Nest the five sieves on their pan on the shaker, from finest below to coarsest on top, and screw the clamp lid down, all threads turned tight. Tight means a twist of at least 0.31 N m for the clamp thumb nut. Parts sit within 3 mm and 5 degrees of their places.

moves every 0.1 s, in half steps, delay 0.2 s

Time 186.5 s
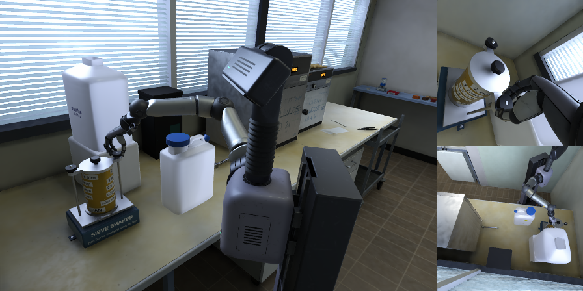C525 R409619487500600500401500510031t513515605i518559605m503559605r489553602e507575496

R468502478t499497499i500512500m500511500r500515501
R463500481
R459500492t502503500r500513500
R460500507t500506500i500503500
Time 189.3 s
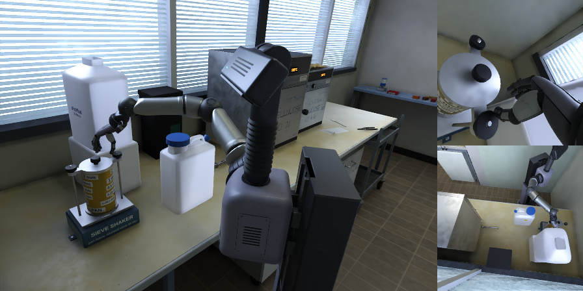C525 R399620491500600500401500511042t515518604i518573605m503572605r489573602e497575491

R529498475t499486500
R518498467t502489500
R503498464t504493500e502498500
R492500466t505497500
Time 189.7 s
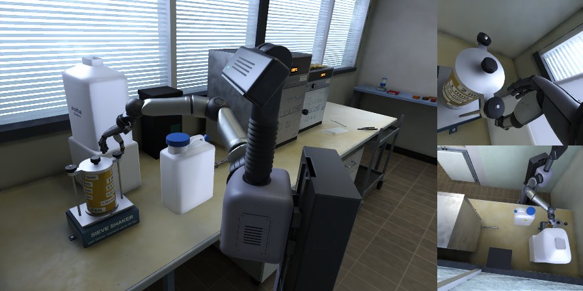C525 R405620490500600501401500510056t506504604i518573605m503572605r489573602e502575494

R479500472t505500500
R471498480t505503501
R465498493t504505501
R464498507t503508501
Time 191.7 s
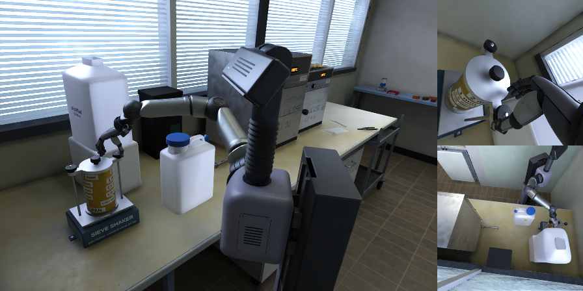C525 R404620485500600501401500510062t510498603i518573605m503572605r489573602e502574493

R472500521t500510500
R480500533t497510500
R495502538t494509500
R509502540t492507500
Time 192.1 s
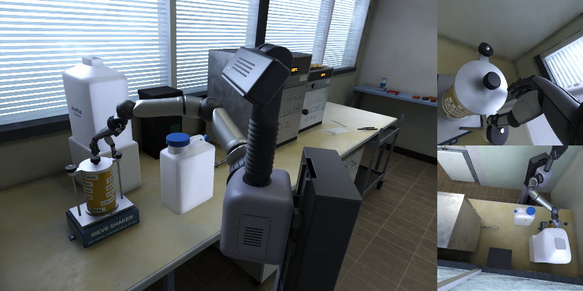C525 R398620485500600500401500510059t521501604i518573605m503572605r489573602e496574490

R526502535t490502500
R536502525t488497500
R542504506t488491501
R541504489t492487501
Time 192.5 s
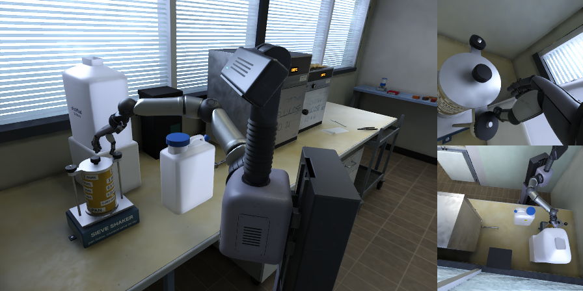C525 R399620491500600500401500511042t517518603i518573605m503572605r489573602e497575491

R531500475t497486500
R520498469t502490500
R509498475t504493500
Rt506497500
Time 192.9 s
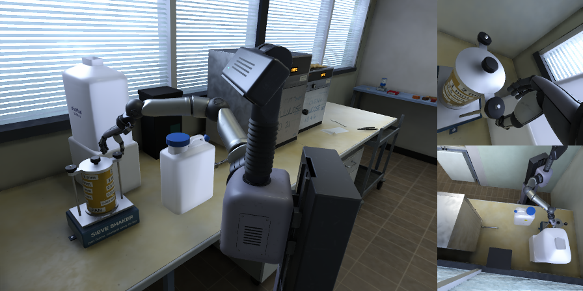C525 R405621490500600501401500510055t505505604i518573605m503572605r489573602e502575494

Rt505500500
Rt504503500
Rt504504501
R501498494t504505501e499506504
R495498485t504505501
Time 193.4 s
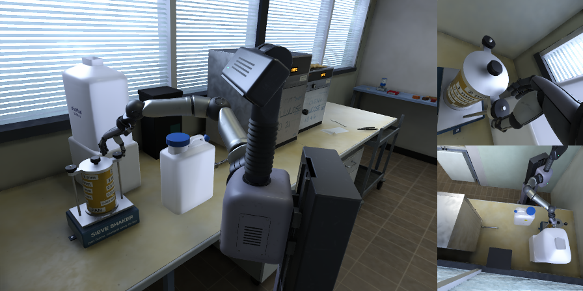C525 R406621488500600501401500510059t510501604i518573605m503572605r489573602e503574494

R486498475t503506500
R476498475t503506500
R467498480t502508500
R463498493
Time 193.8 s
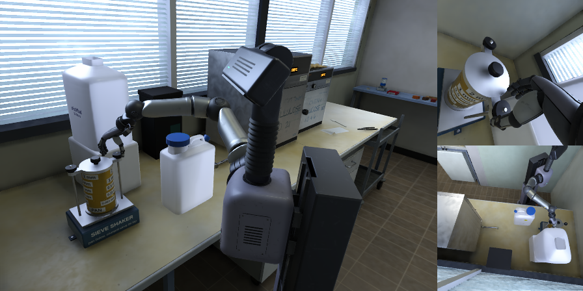C525 R405621486500600501401500510059t512501604i518573605m503572605r489573602e502575494

R464500507t500510500
R471500523t498509500
R482500533t496507500
R497500536t493504500
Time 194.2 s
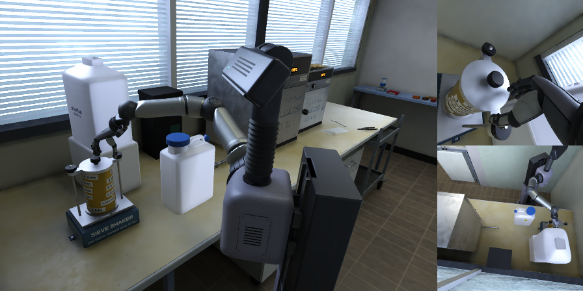C525 R400620484500600500401500510055t518505604i518573605m503572605r489573602e497574491

R512500535t492500500
R525500527t492497500
R535500519t493493500
R540502504t495490500
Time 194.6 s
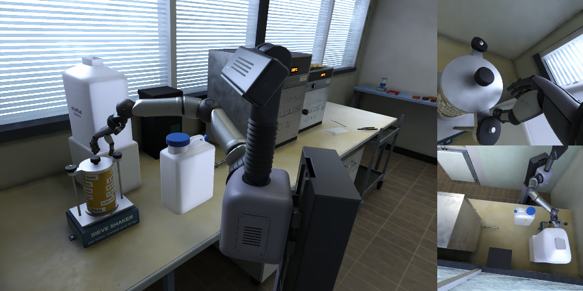C525 R397620489500600500401500510045t516515604i518573605m503572605r489573602e496575491

R539500489t498488501
R529500475t501488500
R520498467t504490500e517500507
R511498474t506494500
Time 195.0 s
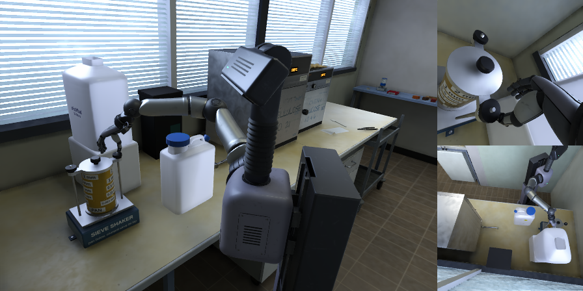C525 R403621492500600500401500510050t507510604i518573605m503572605r489573602e501575494

Rt506497500
Rt504502500
Rt501504500
Rt500505500
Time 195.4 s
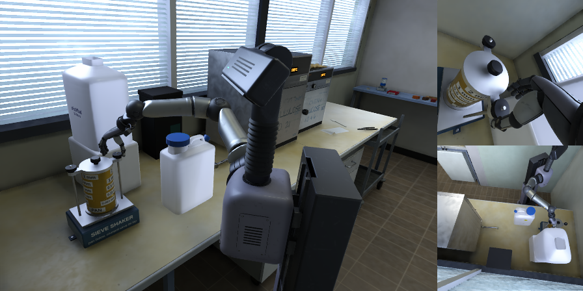C525 R406621488500600501401500510060t511500604i518573605m503572605r489573602e503575495

R499498496t500505500
R492498486t500505501
R486498477t501505501
R477498473t502506501
R467498480t503509501
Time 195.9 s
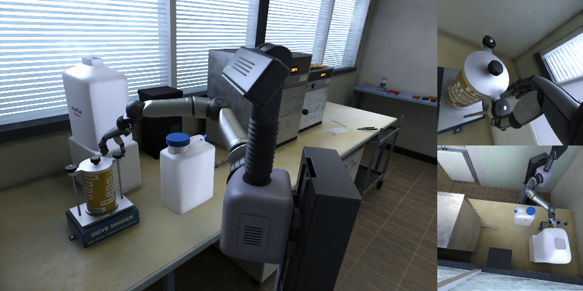C525 R406621487500600501401500510058t511502604i518573605m503572605r489573602e503575495

R463500493
R464500505t500511500
R474500509t498512500
Rt496510499
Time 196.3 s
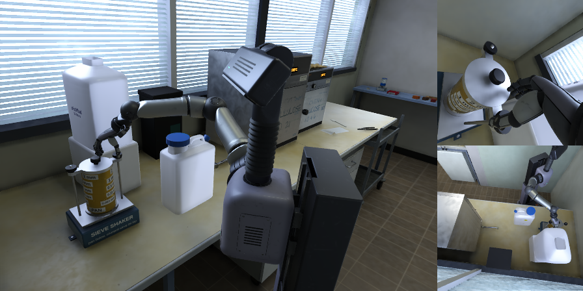C525 R402621484500600501401500510059t516501605i518573605m503572605r489573602e499574492

Rt494507499
Rt494502500
Rt494498500
Rt494496500
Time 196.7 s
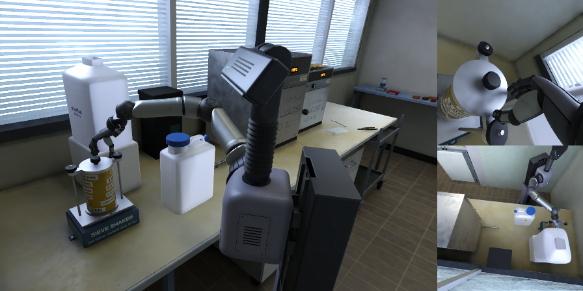C525 R398621485500600500401500510047t516513604i518573605m503572605r489573602e496574490

Rt495494500
Rt495493500
Rt495492500
Rt494491499
R504498503t494490499
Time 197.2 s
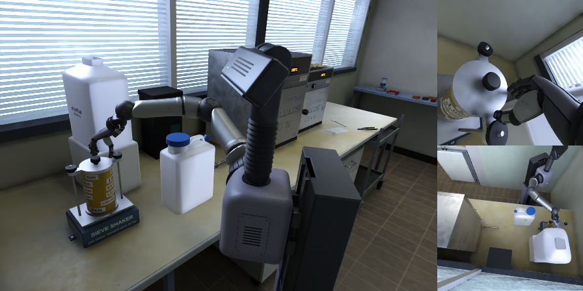C525 R398621485500600501401500510048t514512605i518573605m503572605r489573602e496574490

R497498514t494489499
R489498526t494489499
R496498540t493489499
R512498545t491490499
R533500541
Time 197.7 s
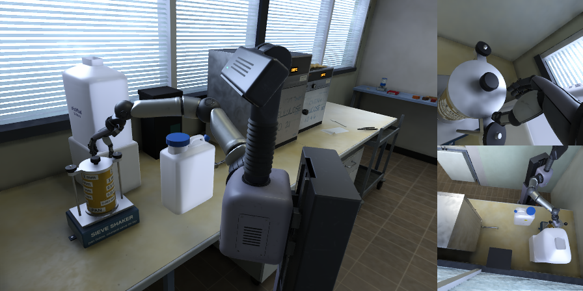C525 R396621486500600500401500511052t515508605i518573605m503572605r489573602e495575490

R547500529t491490498
R553498508
R551498487t503502500e550508526
R547498468t506506501
